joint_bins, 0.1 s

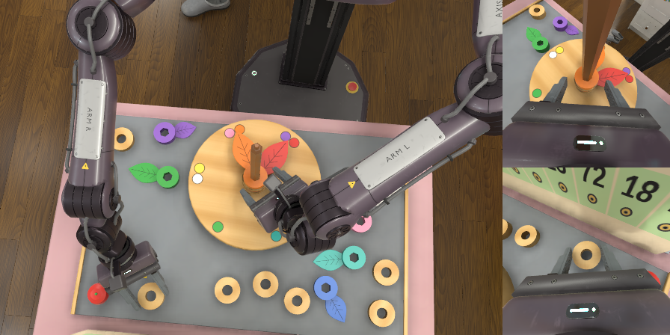R joints 71 37 -89 43 -33 18 65, 743 -288 53, 55 41 -73, 60 -80 0, 54. L joints 93 1 -122 59 -44 59 28, 482 -92 116, -49 -47 -73, -69 72 0, 72. Torso joints 759. Base. Camera 676 -87 1044, -24 -3 -97, -15 99 0

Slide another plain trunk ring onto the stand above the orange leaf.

139 140 124 150 122 126 133 103 128 141 135 132 126 121 135 167 127 128 128 128
